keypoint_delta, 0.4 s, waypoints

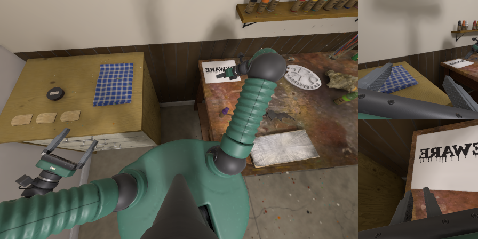R 290 683 595, -36 82 44, 91 19 37, 24. L -416 498 113, 36 7 93, 89 28 -37, 110. Base. Camera 802, 0 93 36, 100 0 0

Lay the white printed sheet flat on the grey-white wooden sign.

R524556569572533495580517470 L500500500500500500500500500 B500500500
